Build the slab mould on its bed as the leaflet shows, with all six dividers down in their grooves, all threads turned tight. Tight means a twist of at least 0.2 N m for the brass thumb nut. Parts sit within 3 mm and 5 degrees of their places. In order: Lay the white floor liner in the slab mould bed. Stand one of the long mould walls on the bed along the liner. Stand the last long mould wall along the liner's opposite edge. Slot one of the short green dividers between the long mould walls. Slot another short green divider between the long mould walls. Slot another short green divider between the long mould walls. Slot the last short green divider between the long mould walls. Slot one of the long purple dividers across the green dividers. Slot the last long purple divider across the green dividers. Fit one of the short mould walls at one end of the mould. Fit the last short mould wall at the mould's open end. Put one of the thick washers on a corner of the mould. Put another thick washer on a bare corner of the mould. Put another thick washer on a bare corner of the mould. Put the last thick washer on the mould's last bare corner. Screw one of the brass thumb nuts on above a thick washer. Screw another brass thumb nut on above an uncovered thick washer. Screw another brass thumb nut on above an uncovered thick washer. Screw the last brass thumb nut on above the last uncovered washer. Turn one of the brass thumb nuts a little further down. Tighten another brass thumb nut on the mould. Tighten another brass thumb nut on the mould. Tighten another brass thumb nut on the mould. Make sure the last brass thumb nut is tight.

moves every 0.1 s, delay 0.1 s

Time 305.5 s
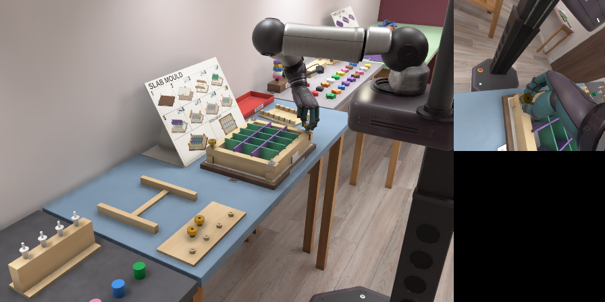C526 R571643601499600500538501407022t513528624i523565625m505564625r490543556l478542551e530557549

Rt502495500i500504500m501505500r500499503
Rt501497500r500498506l501498506
Rt501499500m501501500r500499504l501499503
R501499500r500497504
Rr500498503l501499503
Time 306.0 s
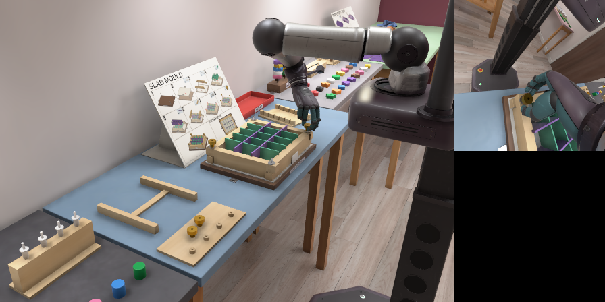C526 R571643601499600500538501407032t515523624i524570625m506570625r490541562l478540556e531557549

R501498500500493500500r500499503
R501499500500482500500
R501499500500465500500r500501501l500500502e494507467
R501500499500450500500r500501501
R501500499501440499500r500501501
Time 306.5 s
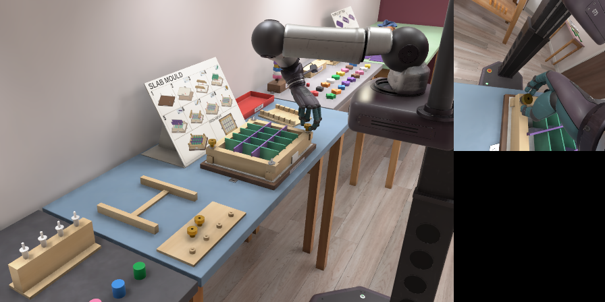C526 R571643601499600500568501427032t515523624i524570625m506570625r490540565l479539559e529559540

R500499500501436499500e498506434
R500499500501434499500
R501499500501434500500e508501434
R501500500500434500500
R501499500501434499500
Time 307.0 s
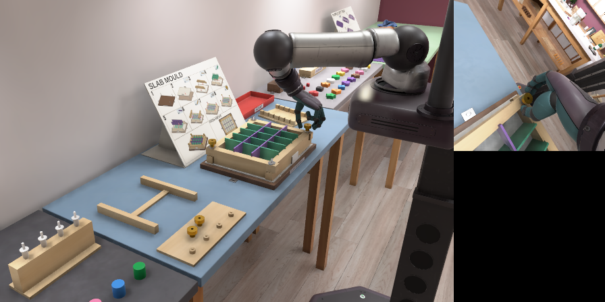C526 R571643600498600500599502517033t515523624i524570625m506570625r490540566l479539560e531559512

R501498500501441499500e511473463
R502499500501452499500
R502499501501462500500
R501500501501466501500e504448522
R501500500501471501500e505442534
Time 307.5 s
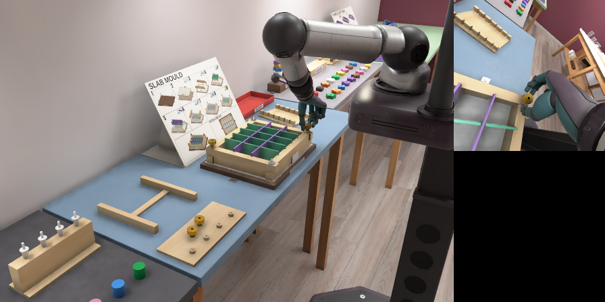C526 R570643601499600499561501579033t515523624i524570625m506570625r490540566l479539560e534543507

R503499499501478500500e506454533
R505499499501483499500
R505499499501485499500e497522482
R502499500501485499500
R499499501500484500500e497545470
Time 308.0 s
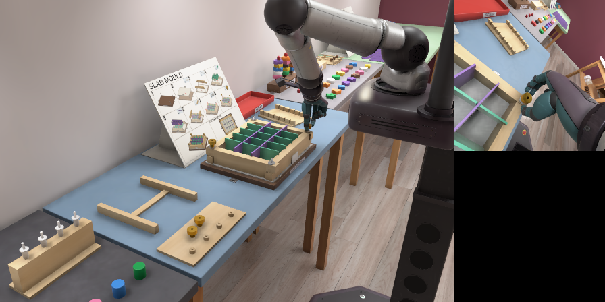C526 R571643600500600500534500594032t515523624i524570625m506570625r490540566l479539560e534539509

R500499501500485500500e499542474
R501499501500485501500e500538481
R501499501500485501500e500533486
R502500501500475501500
R501500501500461500500e504577494
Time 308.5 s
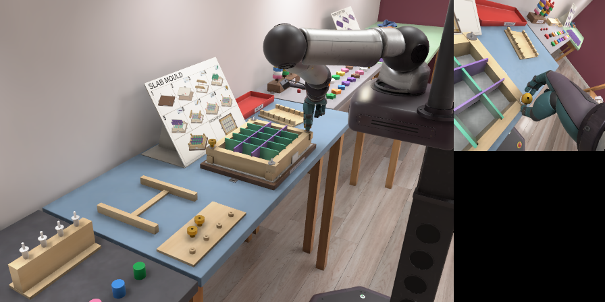C526 R571643600500600500511500599032t515523624i524570625m506570625r490540566l479539560e534558500

R501500501501447500500
R500499500500439501500e501581542
R502499500500435501500e495557572
R502499500500434501500e490522595
R502500500500434501500e491497601
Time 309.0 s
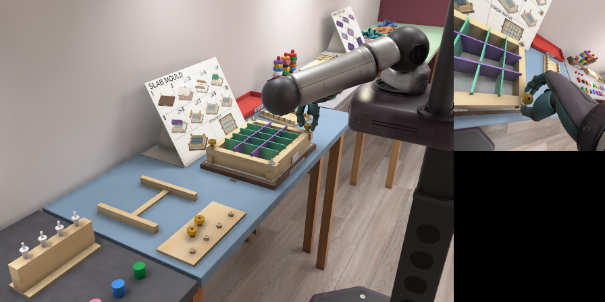C526 R571643600501600501422501563032t515523624i524570625m506570625r490540566l479539560e534588519

R502500500499434502500e496484597
R502499501499434502500e501478584
R502498501499434502500e505475569
R502498501499444501500e505476548
R502498501499465501500
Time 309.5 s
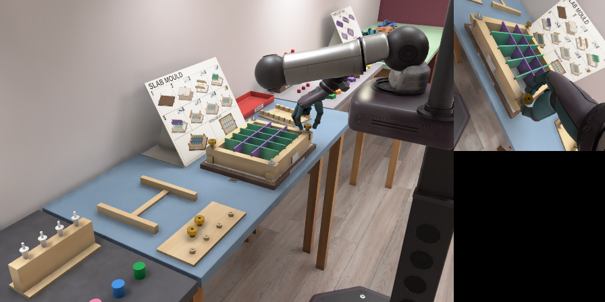C526 R571643601500600502402500480032t515523624i524570625m506570625r490540566l479539560e533580552

R502498500
hold
hold
R501500500499500500500
hold
hold
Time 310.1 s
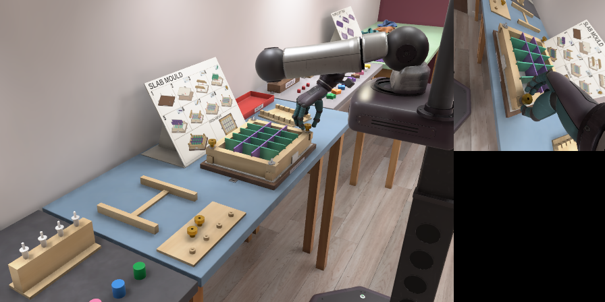C526 R571643601499600500406499467032t515523624i524570625m506570625r490540566l479539560e533578555

Rt500505500i500495500m500496500
hold
Rt500505500m500496500
Rt500504500i500495500m500496500
Rt500499500m500496500
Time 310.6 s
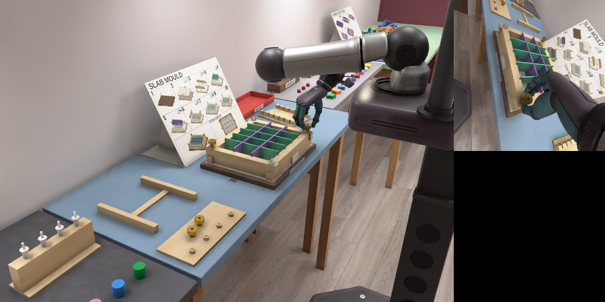C526 R571643601499600500406499467023t515527625i524565625m506565625r490540566l479539560e533578555

Rt500502499i500499500m500499500
Rt501513496i499496498m500496498r500500499l500500499
Rt502525492i498491497m500492496r500500497l500500497
Rt503530489i498487496m499489495l501500497
Rt503529489i498487496m499488495r500500497
R500499500500505500500t503529489i498486495m499487495r500500497l501501497e498489501
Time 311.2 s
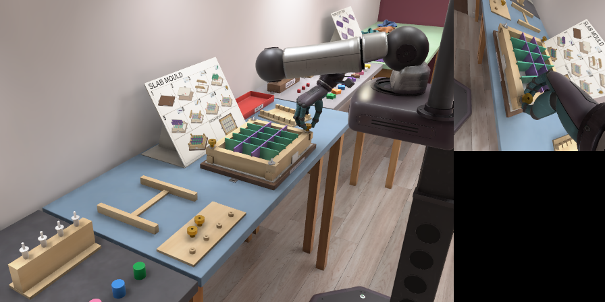C526 R571643601499600500406499467018t515530624i523563625m506563624r490540563l479539557e534578555

R500499500500516500500t503527490m500488495e496469504
R500499500500532500500t502525491i499487496m500489496r500500497e496445507
R500499500500548500500t502524492i499489497m500490496r500500497l500500498
R500499500500559500500t502522492i499490497m500491496l500500498
R500499500500565500500t502521493i498492497r500501497l500500498
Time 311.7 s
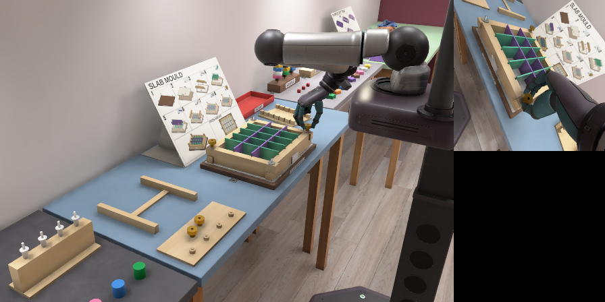C526 R571643600500600500402500518018t515530624i524562625m506563625r490540559l479540553e532559555

R500499501500567500500t502519494i498493497m499492497l500501498
R501499500500568500500t502518495m499493498e497452441
R501499501500568500500i499494498r499501499
R502499500500568500500t502519494l500501499e505461427
R502499500500568500500e509465431
